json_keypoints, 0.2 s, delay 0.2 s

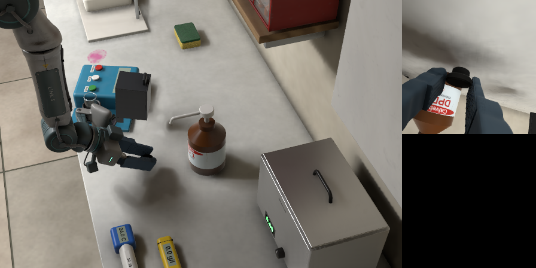R 648 11 45, 80 3 -60, -5 100 -1, 32. Camera 487 -1032 1175, 20 67 -71, 96 -29 -1
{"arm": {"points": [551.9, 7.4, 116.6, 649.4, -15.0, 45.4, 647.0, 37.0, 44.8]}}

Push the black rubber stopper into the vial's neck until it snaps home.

{"arm": {"points": [497.4, 59.2, 155.6, 601.1, 50.2, 90.7, 592.8, 100.2, 90.3]}}
